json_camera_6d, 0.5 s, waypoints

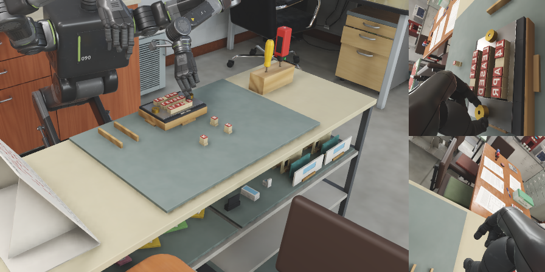R -215 -227 1258, -5 85 52, 54 46 -70, 21, tips 15 22 124, 15 72 126, 6 43 74, -10 40 66, -22 39 60. L -53 -146 1631, 30 82 48, 7 -52 85, 9, tips 15 -29 124, 15 -63 125, 7 -44 66, -10 -40 58, -21 -40 53. Base. Camera 793, 4 -85 -52
{"right": {"position": [-0.215, -0.227, 1.258], "rotation": [0.838, -0.250, 0.485, 0.544, 0.461, -0.701], "gripper": 0.021, "thumb": [0.015, 0.022, 0.124], "index": [0.015, 0.072, 0.126], "middle": [0.006, 0.043, 0.074], "ring": [-0.010, 0.040, 0.066], "little": [-0.022, 0.039, 0.060]}, "left": {"position": [-0.053, -0.146, 1.631], "rotation": [-0.953, 0.217, 0.213, 0.071, -0.524, 0.849], "gripper": 0.009, "thumb": [0.015, -0.029, 0.124], "index": [0.015, -0.063, 0.125], "middle": [0.007, -0.044, 0.066], "ring": [-0.010, -0.040, 0.058], "little": [-0.021, -0.040, 0.053]}, "base": [0.000, 0.000, 0.000]}

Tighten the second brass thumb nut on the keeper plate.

{"right": {"position": [-0.215, -0.227, 1.258], "rotation": [0.838, -0.250, 0.485, 0.543, 0.461, -0.701], "gripper": 0.021, "thumb": [0.015, 0.021, 0.125], "index": [0.015, 0.072, 0.126], "middle": [0.006, 0.044, 0.074], "ring": [-0.010, 0.040, 0.066], "little": [-0.021, 0.039, 0.060]}, "left": {"position": [-0.052, -0.146, 1.631], "rotation": [-0.664, -0.089, 0.742, 0.722, -0.334, 0.606], "gripper": 0.000, "thumb": [0.016, -0.042, 0.121], "index": [0.017, -0.051, 0.122], "middle": [0.007, -0.045, 0.063], "ring": [-0.011, -0.043, 0.056], "little": [-0.021, -0.040, 0.053]}, "base": [0.000, 0.000, 0.000]}
